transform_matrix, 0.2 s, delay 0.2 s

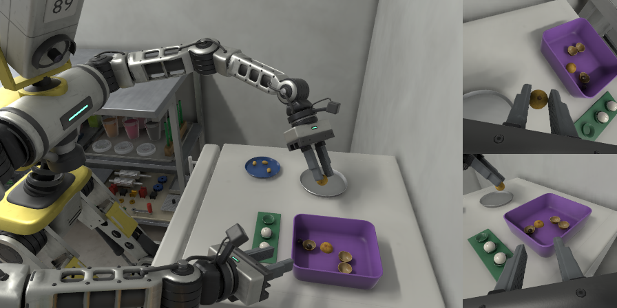R 611 -196 935, 59 72 -37, 80 -57 16, 38. L 680 65 947, 44 -53 -73, -66 -74 14, 25. Base. Camera 651 -635 1467, -22 80 -56, 97 24 -3
right matrix: 0.097 0.802 0.590 0.611 0.396 -0.575 0.716 -0.196 0.913 0.164 -0.373 0.935; gripper: 0.038
left matrix: 0.614 -0.655 0.441 0.680 -0.415 -0.743 -0.525 0.065 0.672 0.139 -0.728 0.947; gripper: 0.025
base: 0.000 0.000 0.000

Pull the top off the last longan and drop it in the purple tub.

right matrix: 0.097 0.802 0.589 0.634 0.396 -0.574 0.717 -0.135 0.913 0.164 -0.373 0.938
left matrix: 0.646 -0.624 0.439 0.674 -0.293 -0.734 -0.613 -0.031 0.705 0.268 -0.657 0.953; gripper: 0.022
